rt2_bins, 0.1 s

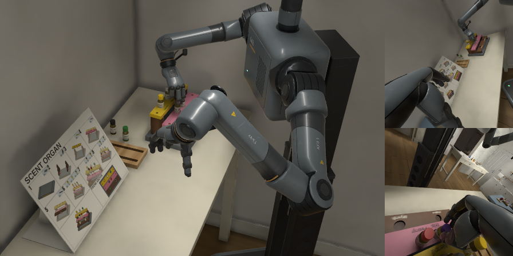R 294 -420 157, -3 1 -100, -19 98 1, 19, tips 17 27 124, 25 64 125, 6 62 124, -14 43 56. L 431 302 453, 1 0 -100, -36 93 -1, 96, tips 17 13 122, 29 -106 123, 6 -107 125, -18 -107 121. Base. Camera 619 1310 1308, -18 -79 -59, -98 19 4

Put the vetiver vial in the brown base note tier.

0 130 132 136 128 128 124 161 128 128 128 128 129 128 128 129 128 128 127 130 128 128 128 128 128 128 0 128 128 128 128 128 128 128 128 128 128 128 128 128 128 128
